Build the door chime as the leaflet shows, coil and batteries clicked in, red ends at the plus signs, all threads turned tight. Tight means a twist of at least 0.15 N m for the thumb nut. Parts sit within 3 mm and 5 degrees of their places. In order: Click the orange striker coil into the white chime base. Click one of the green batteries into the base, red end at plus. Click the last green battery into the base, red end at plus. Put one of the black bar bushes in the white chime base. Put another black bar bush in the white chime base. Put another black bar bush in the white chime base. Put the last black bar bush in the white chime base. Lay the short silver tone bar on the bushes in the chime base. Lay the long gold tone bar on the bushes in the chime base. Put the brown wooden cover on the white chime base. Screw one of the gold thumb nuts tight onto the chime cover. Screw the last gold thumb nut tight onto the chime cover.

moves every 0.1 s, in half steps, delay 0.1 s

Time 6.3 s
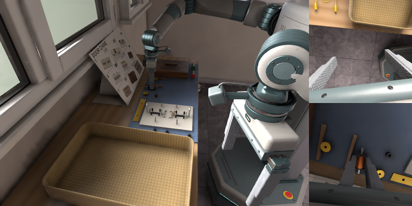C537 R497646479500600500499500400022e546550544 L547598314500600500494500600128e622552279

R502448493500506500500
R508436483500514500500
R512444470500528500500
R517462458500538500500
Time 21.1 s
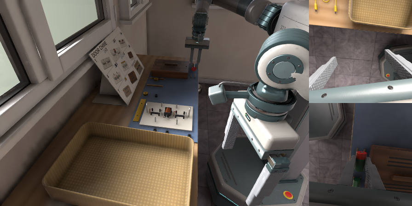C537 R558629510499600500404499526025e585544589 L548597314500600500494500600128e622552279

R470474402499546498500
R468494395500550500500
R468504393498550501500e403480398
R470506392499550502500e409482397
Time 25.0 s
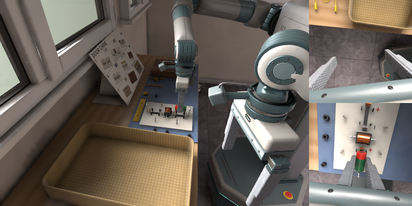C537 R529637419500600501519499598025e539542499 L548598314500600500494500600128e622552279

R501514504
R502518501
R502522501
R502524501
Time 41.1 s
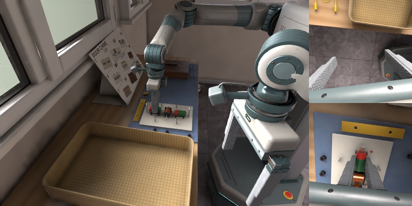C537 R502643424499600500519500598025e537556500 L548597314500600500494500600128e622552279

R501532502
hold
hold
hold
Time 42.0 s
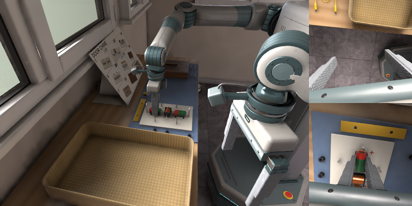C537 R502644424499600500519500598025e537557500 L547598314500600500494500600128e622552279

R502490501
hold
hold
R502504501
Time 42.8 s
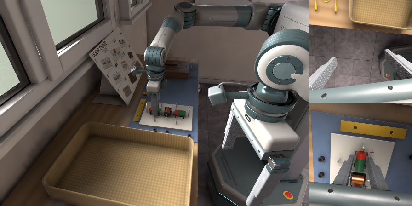C537 R502645424500600500519500598037e537557499 L548598314500600500494500600128e622552279

hold
hold
hold
R502488501
R502474501
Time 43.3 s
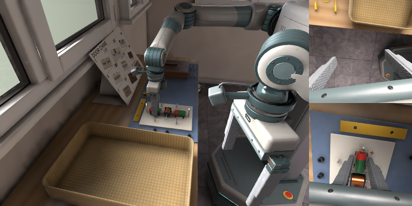C537 R502645424500600500519500598037e537558499 L547598314500600500494500600128e622552279

R501446504
R503428510500498500500
R503428541500494500500
R504444574500488500500e507460569
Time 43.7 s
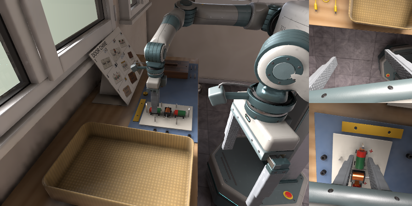C537 R502635425500600500518500598037e538552502 L547598314500600500494500600128e622552279

R505474607500484500500
R506496623499482498489
R505512629499480498500
R505520629499480498500
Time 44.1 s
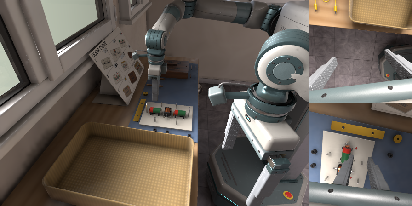C537 R502633441500600500510500600026e539549519 L547598314500600500494500600128e622552279

R505532615500482500500
R504542595500486500500
R503544562
R503538534
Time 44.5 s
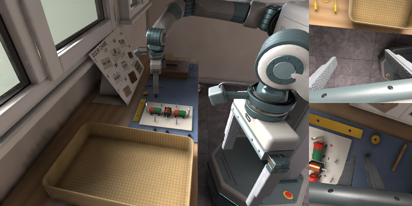C537 R502639460500600499500501600026e542552533 L548598314500600500494500600128e622552279

R502524514502498499500
hold
hold
hold
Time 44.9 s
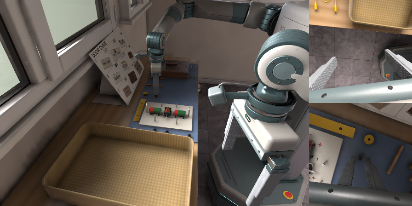C537 R502642461500600500499500600026e542554534 L547598314500600500494500600128e622552279

hold
R502510501
R502522501
R502530501
R502532501
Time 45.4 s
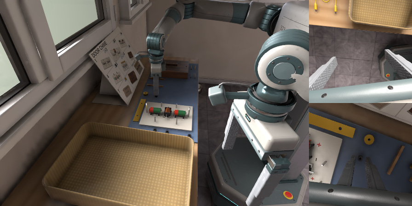C537 R503645461500600500499500600026e542556533 L548598314500600500494500600128e622552279

R502522501
hold
hold
R502500501498500501474
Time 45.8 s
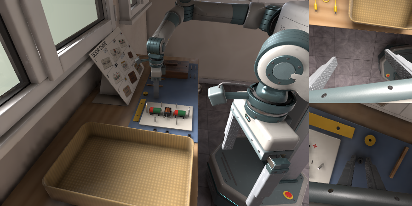C537 R503648461500600501499499600026e542558533 L547598314500600500494500600128e622552279

hold
hold
hold
hold
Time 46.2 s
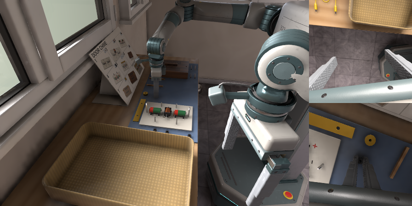C537 R503648461500600500499500600013e542558534 L548598314500600500494500600128e622552279

hold
R501488502
R502474499
R504450491
R508434477e497460480
R517442443
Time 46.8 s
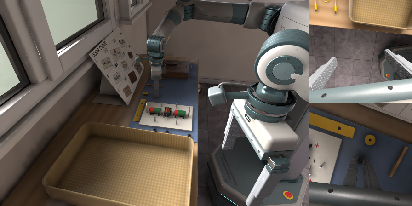C537 R503644460500600500499500600013e542554533 L547598314500600500494500600128e622552279

R525462412
R530482394
R529490396
R523494419
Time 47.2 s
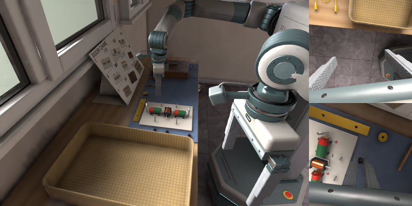C537 R506638447500600500499500600013e539551521 L548598314500600500494500600128e622552279

R518494445
R511496472
hold
hold
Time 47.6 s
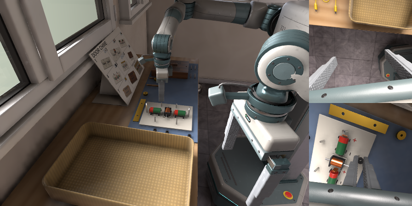C537 R509637437500600500499500600013e539551516 L547598314500600500494500600128e622552279

hold
R502502499
R502506499
R502512499
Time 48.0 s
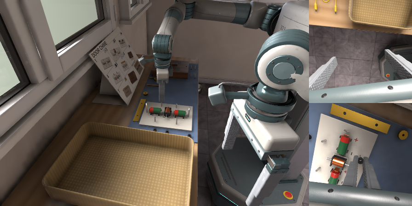C537 R509637437500600500499500600013e538552515 L547598314500600500494500600128e622552279

R502516499
R501524502
R501530502
R501534502
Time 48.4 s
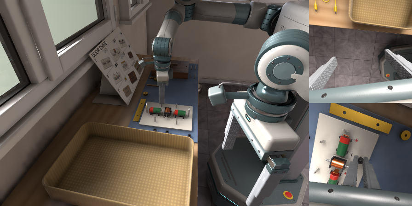C537 R509641437500600500499500600013e538554515 L548598314500600500494500600128e622552279

R502532501
R502522501
hold
hold
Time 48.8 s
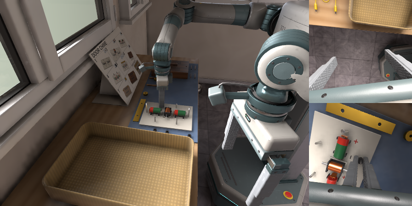C537 R509646437500600500499500600013e538556514 L547598314500600500494500600128e622552279

hold
hold
R502500501500500500513
hold
hold
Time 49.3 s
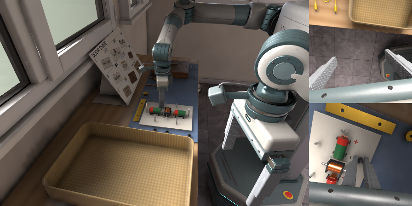C537 R509646437500600500499500600026e538557514 L548598314500600500494500600128e622552279

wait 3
R501486502
R501468502
R504438499
R509418489
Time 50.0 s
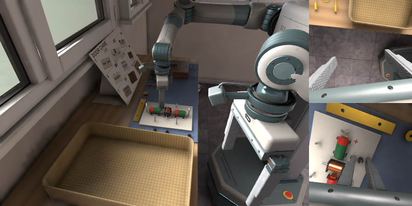C537 R509642437500600500499500600026e538554515 L547598314500600500494500600128e622552279

R525424458
R545448423e498466434
R560478396
R566496382
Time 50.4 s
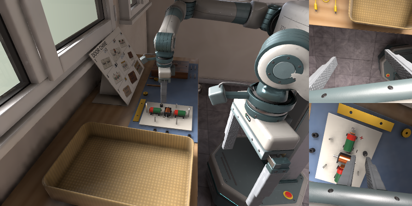C537 R513633429500600500499500600026e538548507 L548598314500600500494500600128e622552279

R570506379
R571510376
R571512376
R570514379
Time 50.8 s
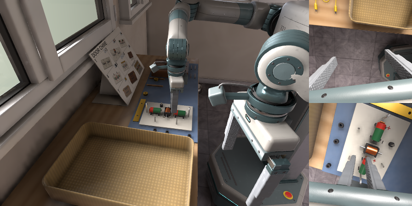C537 R525634407500600500499500600026e539549489 L547598314500600500494500600128e622552279

R564524388
R556534405
R538538437
R522536467
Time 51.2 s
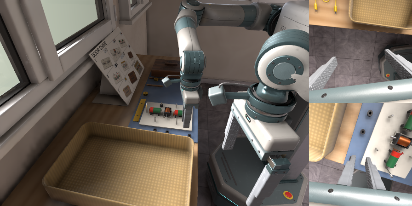C537 R534638391500600500499500600026e541553473 L548598314500600500494500600128e622552279

R509524487
hold
hold
R502500501
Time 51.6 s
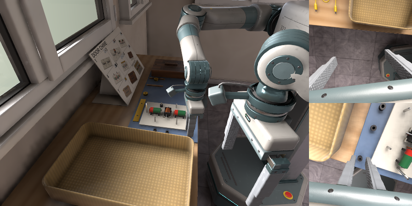C537 R535642388500600500499500600026e542555471 L547598314500600500494500600128e622552279

hold
hold
R502506501
R506514500
R506526500
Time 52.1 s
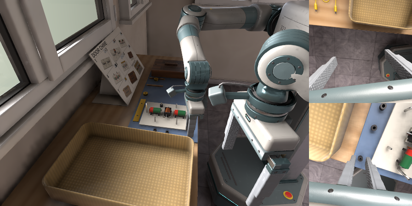C537 R535643388500600500499500600026e542556471 L548598314500600500494500600128e622552279

R504532501
R502526501
hold
R502504501
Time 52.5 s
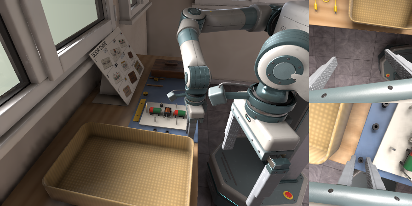C537 R536648388500600500499500600026e542559471 L547598314500600500494500600128e622552279

R502500501500500500474
hold
hold
hold
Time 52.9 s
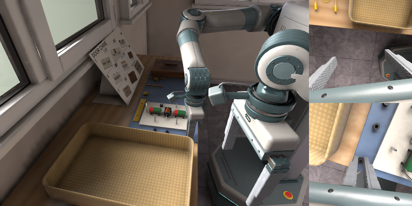C537 R536648388500600500499500600013e542559471 L547598314500600500494500600128e622552279

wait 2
R501488502
R499478504
R492462517
R483454534
R466448557
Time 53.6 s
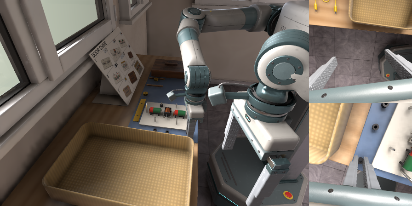C537 R535644390500600500499500600013e541556473 L548598314500600500494500600128e622552279

R453450576
R448456581
R455466575
R468484555
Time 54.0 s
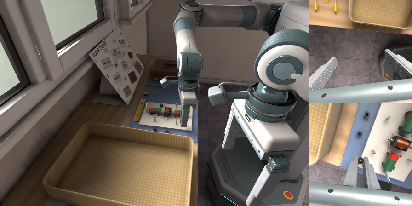C537 R527637402500600500499500600013e539551485 L547598314500600500494500600128e622552279

R480500533
R492508515
hold
R501502504501500502500
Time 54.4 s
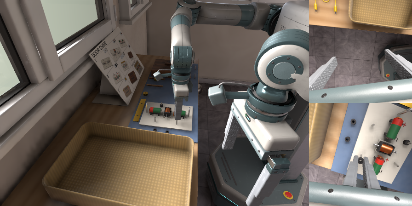C537 R524637405500600500499500600013e538552488 L547598314500600500494500600128e622552279

hold
hold
hold
R501502502
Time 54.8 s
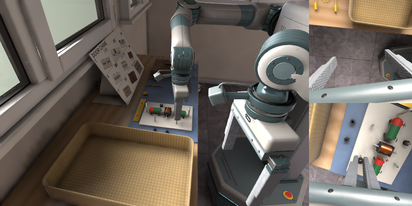C537 R524637406500600500499500600013e538551488 L548598314500600500494500600128e622552279

R501506504
R503512503
R503516503
R502524501
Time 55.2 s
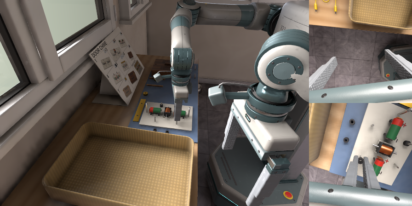C537 R524639406500600500499500600013e538553488 L547598314500600500494500600128e622552279

R502530501
R502534501
R501532502
R501522502
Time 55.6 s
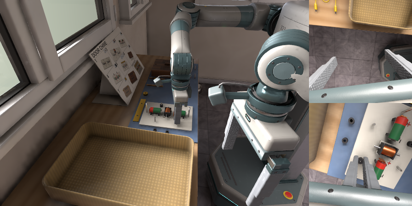C537 R524644406500600500499500600013e538556487 L547598314500600500494500600128e622552279

hold
hold
hold
hold
R502498501500500500513
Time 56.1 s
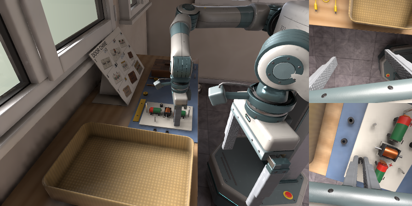C537 R524646406500600500499500600013e538557487 L548598314500600500494500600128e622552279

hold
hold
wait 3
R502488501
R502474501
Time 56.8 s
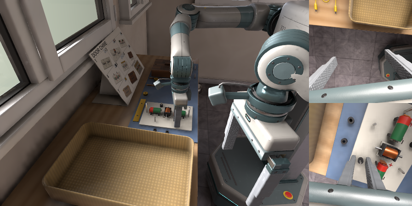C537 R524646406500600500499500600026e538557487 L547598314500600500494500600128e622552279

R501448502
R497432497500502500500
R478440475500512500500
R459466451500524500500
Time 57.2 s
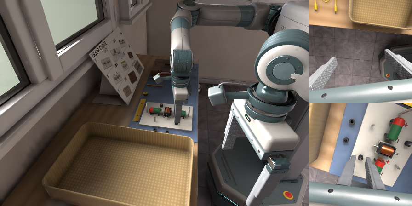C537 R523637405500600500500500600026e539552487 L548598314500600500494500600128e622552279

R447502436500530500500
R445528439500530500497
R461536457498522501497
R477534477
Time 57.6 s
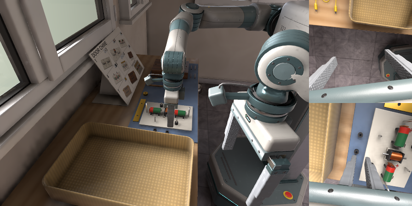C537 R515640394501600500517499599023e541556475 L547598314500600500494500600128e622552279

R492522492499506502500
hold
hold
hold
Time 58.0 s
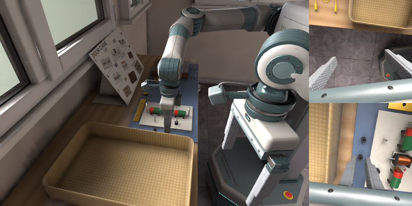C537 R514642394500600500519500598023e541558473 L547598314500600500494500600128e622552279

hold
R501498502
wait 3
R501508502
R501520502
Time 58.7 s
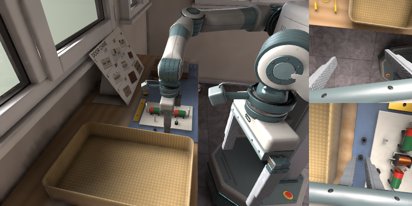C537 R514643394500600500519500598023e541558473 L548598314500600500494500600128e622552279

R501530502
R502530501
R503522503
hold
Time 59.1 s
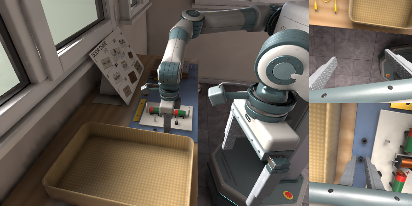C537 R514647394500600500518500598023e541561472 L547598314500600500494500600128e622552279

hold
R501498502500500500477
R501498502
hold
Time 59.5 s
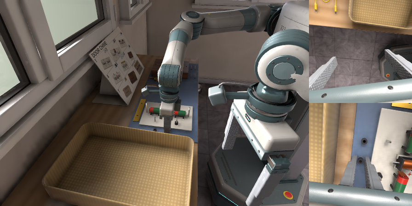C537 R514648394500600500519500598013e541561472 L548598314500600500494500600128e622552279

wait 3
R502490501
R501478504
R492462515
R480452531
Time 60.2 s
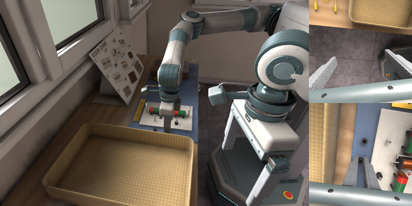C537 R513645394500600500518500598013e541560473 L547598314500600500494500600128e622552279

R463448554
R449448570
R444454576
R451466570
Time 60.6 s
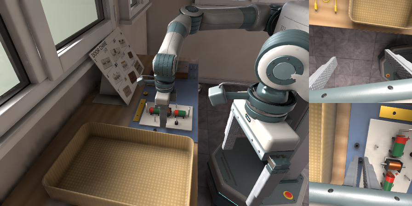C537 R506638403500600500518500598013e539555481 L547598314500600500494500600128e622552279

R465484552
R480500531e499496513
R492508515e501502502
hold
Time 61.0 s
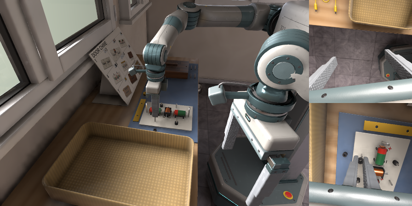C537 R501637410500600500518500598013e539554485 L547598314500600500494500600128e622552279

hold
hold
hold
hold
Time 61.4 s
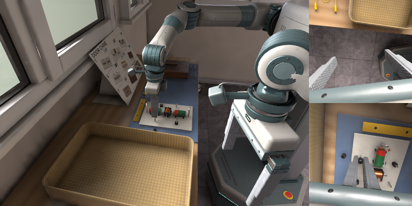C537 R501637410500600500518500598013e539554485 L547598314500600500494500600128e622552279

R502502501
R503506503
R503512503
R503516503
R501524502
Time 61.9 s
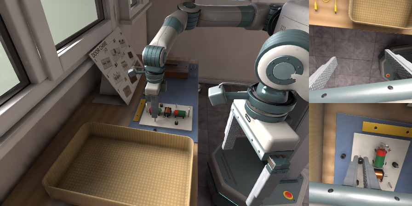C537 R501638410500600500518500598013e539555485 L548598314500600500494500600128e622552279

R501530502
R502534501
R502532501
R502522501
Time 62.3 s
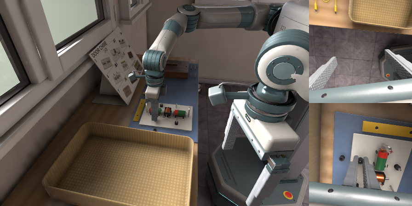C537 R501644410500600500518500598013e538558485 L547598314500600500494500600128e622552279

hold
hold
hold
hold
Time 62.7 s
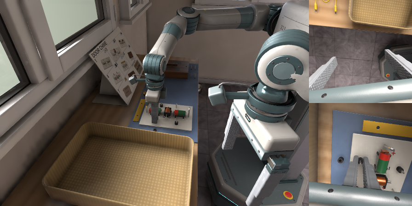C537 R501646410500600500518500598013e538559485 L548598314500600500494500600128e622552279

R502498501500500500513
hold
hold
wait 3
R501486502
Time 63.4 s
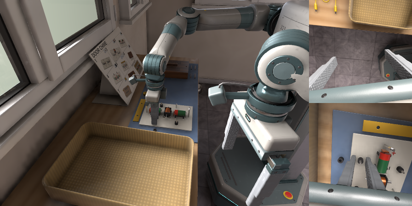C537 R501646410500600500518500598026e538559485 L547598314500600500494500600128e622552279

R501472502
R501448502
R502432501498496501500
R503434495498484501500
